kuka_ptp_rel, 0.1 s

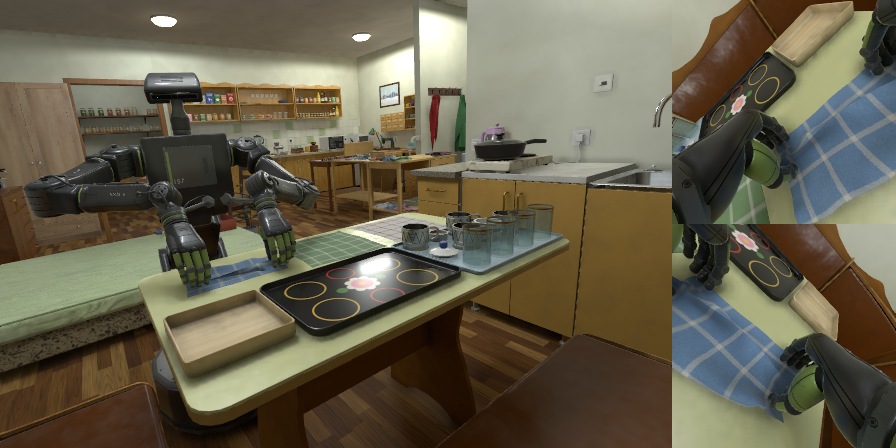R joints 76 33 -87 97 45 -66 60, 560 -86 21, 1 -1 -100, 98 20 1, 53, tips 15 13 125, 21 81 125, 4 81 125, -13 82 121, -28 84 109. L joints 53 27 -54 96 29 -84 49, 564 109 21, 0 0 -100, -100 3 0, 37, tips 15 -21 124, 21 -73 125, 4 -73 125, -12 -74 122, -28 -75 109. Torso joints 291. Base. Camera 1454 -180 328, -85 47 -23, 50 86 -7

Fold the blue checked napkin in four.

R: GRIP(60.7)
R: SET_thumb({thumb_x -0.1, thumb_y -1.9, thumb_z 0.0})
R: SET_middle({middle_x 0.0, middle_y 1.9, middle_z 0.0})
R: SET_ring({ring_x 0.0, ring_y 2.2, ring_z 0.0})
R: SET_little({little_x -0.1, little_y 2.7, little_z 0.0})
L: PTP_REL {A1 0.05, A2 -0.08, A3 0.00, A4 -0.19, A5 0.00, A6 0.08, A7 -0.08}
L: GRIP(41.3)
